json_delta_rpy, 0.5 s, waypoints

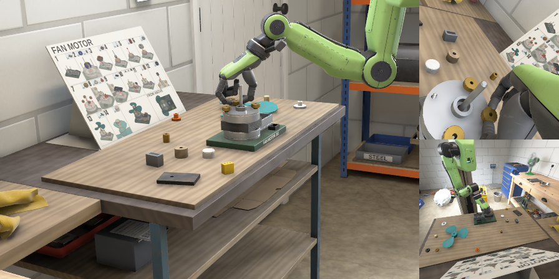R 476 -142 101, 1 0 -100, 100 5 1, 7, tips 16 31 108, 19 62 109, 6 44 70, -10 42 62. Base. Camera 606 1444 491, -4 -96 -29, -100 5 -4

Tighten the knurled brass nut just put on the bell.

{"arm": {"position": {"x": 0.7, "y": 0.2, "z": -0.5}, "rotation": {"roll": 0.0, "pitch": 0.0, "yaw": -0.1}, "grip": 0.14, "thumb": {"thumb_x": 0.3, "thumb_y": -3.7, "thumb_z": -0.5}, "index": {"index_x": -0.2, "index_y": 4.2, "index_z": -0.6}, "middle": {"middle_x": 0.0, "middle_y": 0.0, "middle_z": -0.8}, "ring": {"ring_x": 0.0, "ring_y": 0.0, "ring_z": -0.7}}}
